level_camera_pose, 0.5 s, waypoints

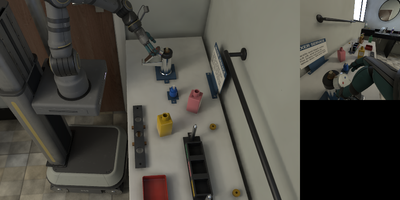R 23 827 924, 62 78 11, 11 6 -99, 63, tips 13 2 105, 18 77 106, 3 77 106. Base. Camera 1007, 0 80 60, 100 0 0
R506707481562578511511506401063t500500500i500500500m500500500 B500500500

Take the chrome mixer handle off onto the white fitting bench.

R509713482563577511510506401062
